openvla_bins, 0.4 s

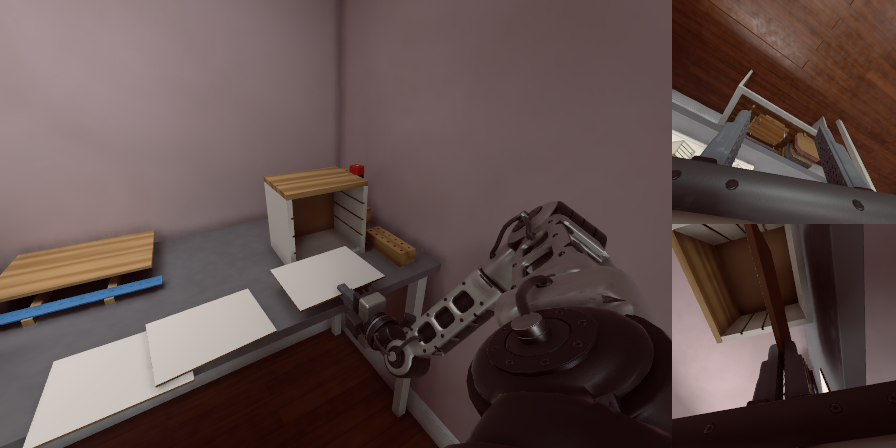R 17 154 656, -51 -37 78, 0 90 43, 4. L -735 340 -53, -13 85 52, -61 35 -71, 70. Base. Head -52 25. Camera 1241, 0 -90 -43

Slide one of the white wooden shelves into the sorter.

170 110 158 128 128 128 0 128 128 128 128 128 128 162 128 128 128 128 128
